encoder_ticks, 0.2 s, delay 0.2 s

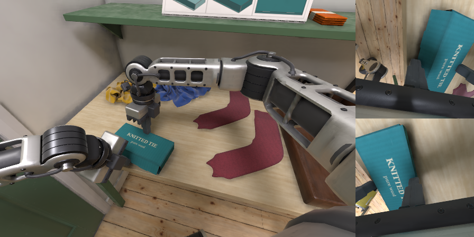R joints 82 18 -88 81 -91 86 18, 467 -31 46, -8 8 -99, 71 -70 -11, 0. L joints 70 40 -89 125 -125 71 134, 382 52 23, 29 -29 -91, 65 -64 41, 0. Torso joints 353. Base. Head -18 45. Camera 117 -26 429, 68 -23 -70, -32 -95 0
2978,2256,1044,2975,1007,3024,2248,0,2847,2501,1033,3466,620,2852,3567,0,353,0,0,2048,1838,2555

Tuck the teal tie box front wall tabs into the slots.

2973,2254,1042,2974,1007,3019,2248,0,2853,2488,1041,3452,627,2851,3563,0,352,0,0,2048,1837,2555
